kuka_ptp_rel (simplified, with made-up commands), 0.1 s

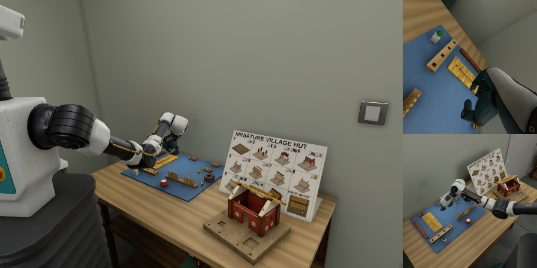R joints 47 13 61 37 -79 -68, 645 -291 115, 22 -13 -97, 53 85 1, 12, tips 17 28 107, 17 66 108, 6 43 74, -10 41 66, -22 39 60. Torso joints 385. Base. Camera -590 -615 665, 93 12 -33, 11 -99 -5

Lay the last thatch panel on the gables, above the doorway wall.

PTP_REL {A1 -0.21, A2 0.16, A3 0.40, A4 0.20, A5 -0.12, A6 0.08}
GRIP(12.3)
SET_base({forward 17.7, left 13.9, turn_left 0.03})
